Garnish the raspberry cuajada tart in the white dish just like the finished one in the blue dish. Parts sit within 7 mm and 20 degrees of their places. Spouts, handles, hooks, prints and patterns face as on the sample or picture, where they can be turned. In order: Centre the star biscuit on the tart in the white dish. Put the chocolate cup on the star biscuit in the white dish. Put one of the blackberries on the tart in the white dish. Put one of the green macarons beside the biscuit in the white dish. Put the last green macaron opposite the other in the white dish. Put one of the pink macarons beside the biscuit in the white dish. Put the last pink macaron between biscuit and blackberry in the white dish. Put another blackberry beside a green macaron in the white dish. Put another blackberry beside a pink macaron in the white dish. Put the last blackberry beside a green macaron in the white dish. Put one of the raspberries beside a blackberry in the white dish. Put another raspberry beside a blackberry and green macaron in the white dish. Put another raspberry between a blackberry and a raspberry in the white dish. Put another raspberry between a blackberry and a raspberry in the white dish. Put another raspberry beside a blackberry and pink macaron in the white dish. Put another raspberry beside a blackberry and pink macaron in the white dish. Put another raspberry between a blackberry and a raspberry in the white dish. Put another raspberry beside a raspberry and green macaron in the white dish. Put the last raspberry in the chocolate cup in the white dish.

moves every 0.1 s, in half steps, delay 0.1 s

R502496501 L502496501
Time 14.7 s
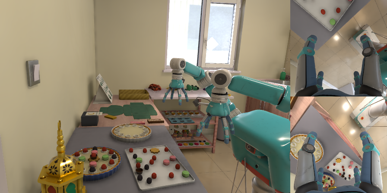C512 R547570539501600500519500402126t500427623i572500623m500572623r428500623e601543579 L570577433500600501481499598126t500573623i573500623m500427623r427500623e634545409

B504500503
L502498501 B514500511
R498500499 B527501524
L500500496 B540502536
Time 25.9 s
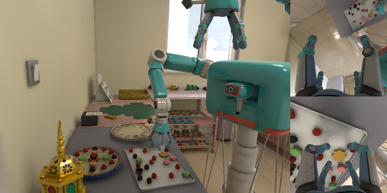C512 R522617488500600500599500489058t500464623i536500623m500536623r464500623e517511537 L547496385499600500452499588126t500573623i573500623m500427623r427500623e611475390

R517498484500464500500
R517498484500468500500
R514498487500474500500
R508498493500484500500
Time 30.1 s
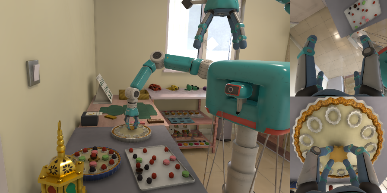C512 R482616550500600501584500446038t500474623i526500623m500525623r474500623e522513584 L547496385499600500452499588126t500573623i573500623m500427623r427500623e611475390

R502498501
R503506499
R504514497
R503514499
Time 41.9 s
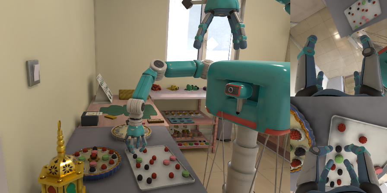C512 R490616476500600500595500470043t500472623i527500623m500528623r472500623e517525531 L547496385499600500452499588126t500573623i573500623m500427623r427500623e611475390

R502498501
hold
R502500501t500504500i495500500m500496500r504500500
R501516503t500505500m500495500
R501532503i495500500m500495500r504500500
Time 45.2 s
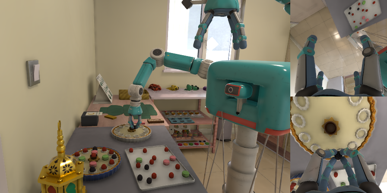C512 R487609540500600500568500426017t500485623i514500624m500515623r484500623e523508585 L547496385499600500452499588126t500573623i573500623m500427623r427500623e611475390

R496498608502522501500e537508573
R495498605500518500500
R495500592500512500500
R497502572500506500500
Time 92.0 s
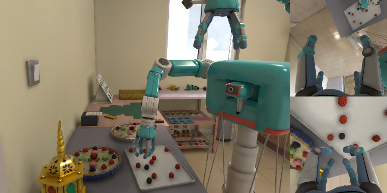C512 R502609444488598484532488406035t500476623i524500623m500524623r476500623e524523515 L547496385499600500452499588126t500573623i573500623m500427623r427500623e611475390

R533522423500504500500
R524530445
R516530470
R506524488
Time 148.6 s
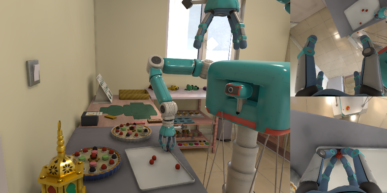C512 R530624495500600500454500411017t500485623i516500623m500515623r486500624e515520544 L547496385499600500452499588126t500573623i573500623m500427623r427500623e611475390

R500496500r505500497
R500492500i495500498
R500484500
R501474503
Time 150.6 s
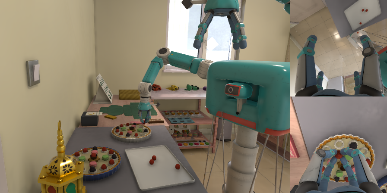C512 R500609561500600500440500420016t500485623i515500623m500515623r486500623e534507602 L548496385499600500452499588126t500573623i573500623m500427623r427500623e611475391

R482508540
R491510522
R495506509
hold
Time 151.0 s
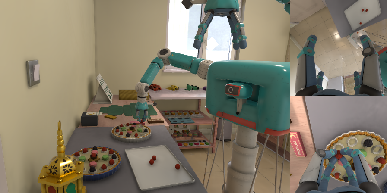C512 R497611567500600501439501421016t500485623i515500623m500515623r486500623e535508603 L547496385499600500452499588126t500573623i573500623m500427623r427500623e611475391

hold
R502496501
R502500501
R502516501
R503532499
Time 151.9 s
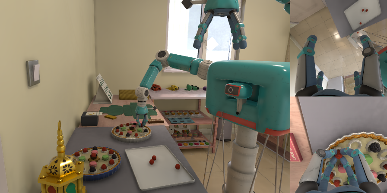C512 R497618567500600501439501421016t500485623i515500623m500515623r486500623e532511601 L548496385499600500452499588126t500573623i573500623m500427623r427500623e611475391

R500498500
hold
Rt500502499i497500498m500496498r503500499
R502496501t500501500i499500500m500499500r501500500
Rt500499500i501500500m500501500r499500500
Rt500498500i502500500m500502500r498500500
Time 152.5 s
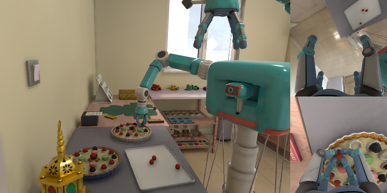C512 R497618567500600501439501421017t500485623i516500623m500515623r486500623e532511601 L548496385499600500452499588126t500573623i573500623m500427623r427500623e611475391

R502496501t500496500i503500500m500503500r497500500
R502492501t500495500i505500500m500505500r495500500
R500488500t500493500i507500500m500508500r492500500
R500480500
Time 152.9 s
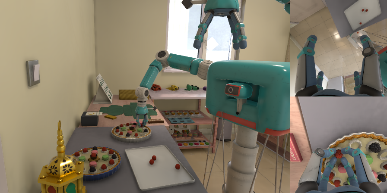C512 R497617567500600501439501421025t500481623i519500623m500519623r482500623e533511601 L547496385499600500452499588126t500573623i573500623m500427623r427500623e611475391

R504472497
R510464480
R519462458t500499500
R528468431
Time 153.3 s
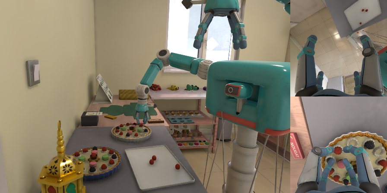C512 R498611564500600501439501421034t500476623i524500623m500524623r476500623e534508602 L548496385499600500452499588126t500573623i573500623m500427623r427500623e611475391

R535478410
R540488399
R541494398e459500436
R541498398e458502429
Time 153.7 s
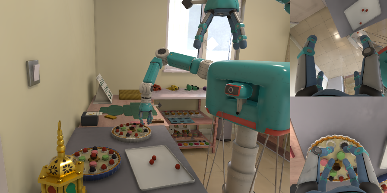C512 R505608544500600501439501421035t500476623i524500623m500524623r476500623e527508592 L547496385499600500452499588126t500573623i573500623m500427623r427500623e611475390

R543498399e461506424
R544498397e463508414
R541496398
R541498398
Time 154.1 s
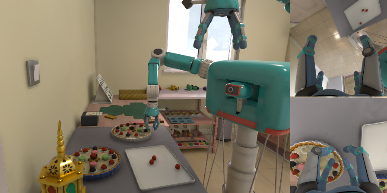C512 R514608522500600501439501421035t500476623i524500623m500524623r476500623e519509574 L547496385499600501452499588126t500573623i573500623m500427623r427500623e611475390

R542496396498500499500
R543498399e486508401
R542498400e492510402
R541496398e498516402
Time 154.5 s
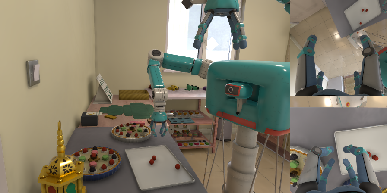C512 R522608499500600501439501421035t500476623i524500623m500524623r476500623e515511553 L547496385499600500452499588126t500573623i573500623m500427623r427500623e611475390

R541496398e505520403
R541498398e512518403
R543500399e519520402
R542504400e524522409
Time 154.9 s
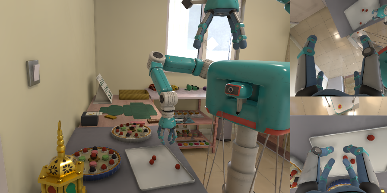C512 R530608477500600501439501421035t500476623i524500623m500524623r476500623e517515532 L547496385499600500452499588126t500573623i573500623m500427623r427500623e612475390

R539512406e527526413
R532524424
R522528444
R514530469
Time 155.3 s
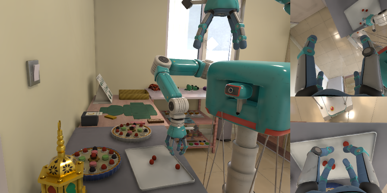C512 R537612458500600501439501421035t500476623i524500623m500524623r476500623e523522516 L547496385499600500452499588126t500573623i573500623m500427623r427500623e611475391

R506524488
R501514498
hold
hold
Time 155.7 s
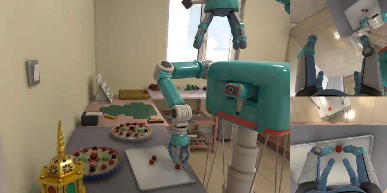C512 R538617455500600501439501421035t500476623i524500623m500524623r476500623e524526514 L547496385499600500452499588126t500573623i573500623m500427623r427500623e611475391

hold
R502516501t500505500i495500500m500495500r505500500
R504534502
R504536502t500505500i495500500m500495500r505500500
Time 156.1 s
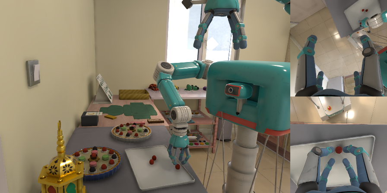C512 R539621455500600501439501421029t500479623i521500623m500522623r479500623e525528514 L547496385499600500452499588126t500573623i573500623m500427623r427500623e611475391

R502522501t500505500i495500500m500495500r505500500
R502510501t500505500i495500500m500495500r505500500
Rt500505500i495500500m500495500r505500500
Rt500505500i494500500m500494500r506500500
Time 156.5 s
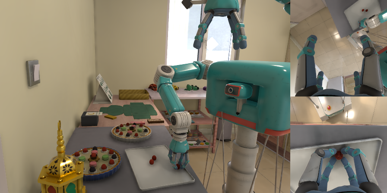C512 R539624455500600501439501421019t500485624i516500624m500517624r484500624e525531513 L548496385499600500452499588126t500573623i573500623m500427623r427500623e611475391

Rt500501499i498500499m500498499r502500499
Rt500503498i494500497m500494497r506500497
hold
hold
R502494501
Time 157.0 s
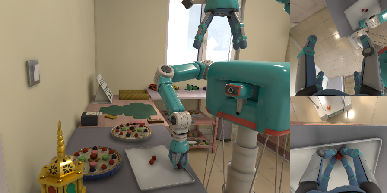C512 R539624455500600501439501421017t500485623i515500623m500516623r485500623e525531513 L547496385499600500452499588126t500573623i573500623m500427623r427500623e611475391

R502484501
R499472502r504500498
R495460511
R488450523500498500500e485460524
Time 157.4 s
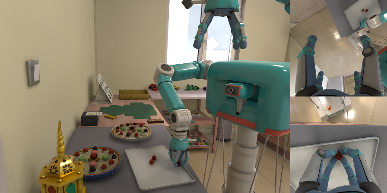C512 R538619456500600501439501421017t500485623i515500623m500515623r485500623e524528515 L547496385499600501452499588126t500573623i573500623m500427623r427500623e611475391

R477450549500494500500e476452546
R465456572500490500500e469454569
R458468586500486500500e469466583
R453478591500480500500e473472592
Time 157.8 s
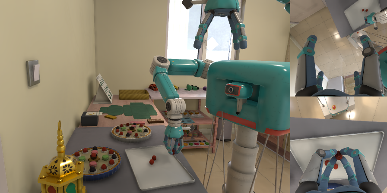C512 R531610469500600500445500416017t500485623i515500623m500515623r485500623e518518529 L547496385500600500452499588126t500573623i573500623m500427623r427500623e612475390

R454488593500476500500e479482588
R453494595500474500500e486480589
R453494595500472500500
R453498595502470501500
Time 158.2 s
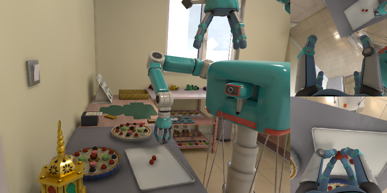C512 R521609490500600500462500407017t500485623i515500623m500515623r485500623e515514548 L547496385499600500452499588126t500573623i573500623m500427623r427500623e611475390

R453498595502470501500
R452498593500470500500
R453498595500472500500
R453498595502476501500e517488581
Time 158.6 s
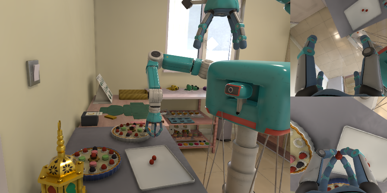C512 R511609511500600500483500401017t500485623i515500623m500515623r485500623e517512568 L547496385499600501452499588126t500573623i573500623m500427623r427500623e611475390

R454496593502480501500e520488571
R457496584500486500500e521494565
R463500573500490500500e518500552
R472504560e515500537
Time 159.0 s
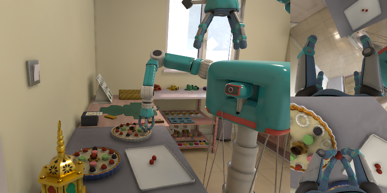C512 R502609529500600500494500400017t500485623i515500623m500515623r485500623e521511582 L548496385499600500452499588126t500573623i573500623m500427623r427500623e611475390

R482508540
R489510521
R496506507
R501500503
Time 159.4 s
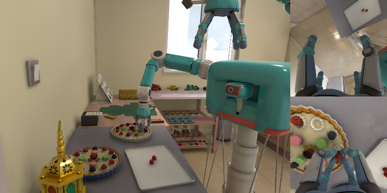C512 R499612535500600500495500400017t500485623i515500623m500515623r485500623e523512585 L547496385499600500452499588126t500573623i573500623m500427623r427500623e611475390

hold
hold
R502516501
R503534499
R503534499
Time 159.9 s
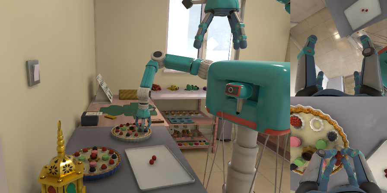C512 R500616535500600501495501400017t500485623i515500623m500515623r485500623e522514584 L548496385499600500452499588126t500573623i573500623m500427623r427500623e611475390

R500522500499498502500
R502508501
R502500501500500500500
hold
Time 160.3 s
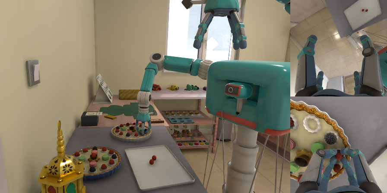C512 R500619535500600500496500400017t500485623i515500623m500515623r485500623e521516583 L548496385499600500452499588126t500573623i573500623m500427623r427500623e611475390

hold
Ri496499499m500497499r503499499
R502496501t500501500i499500500m500499500r501500500
Rt500499500i501500500m500501500r499500500
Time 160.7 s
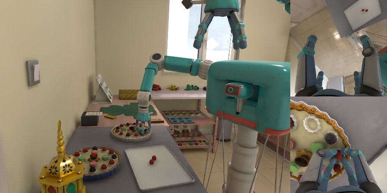C512 R500619535500600501496501400017t500485623i515500624m500516623r485500623e521516583 L547496385499600500452499588126t500573623i573500623m500427623r427500623e611475390

R500496500t500498500i502500500m500502500r498500500
R500492500t500496500i503500500m500503500r497500500
R502488501t500495500i504500500m500505500r495500500
R502482501t500493500i507500500m500507500r493500500
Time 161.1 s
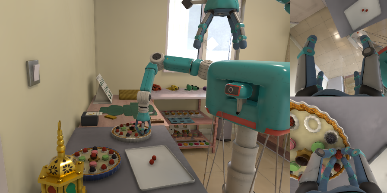C512 R499618535500600501496501400024t500481623i518500624m500518623r482500623e521515583 L547496385499600500452499588126t500573623i573500623m500427623r427500623e611475390

R503476499r494500500
R506466485
R510462467502498501500
R515468440e487484460
